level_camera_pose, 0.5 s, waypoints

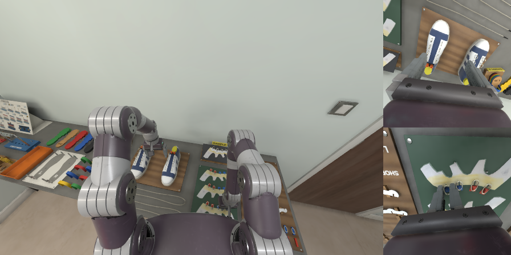R 192 857 216, 1 100 0, -100 1 0, 17. L -203 635 434, 0 100 0, -100 0 2, 94. Base. Camera 886, 0 69 72, 100 0 0
R548714304501600500400501500017 L449659359500600500400500502094 B500500500

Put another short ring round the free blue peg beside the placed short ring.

R548717304500600500400500499015
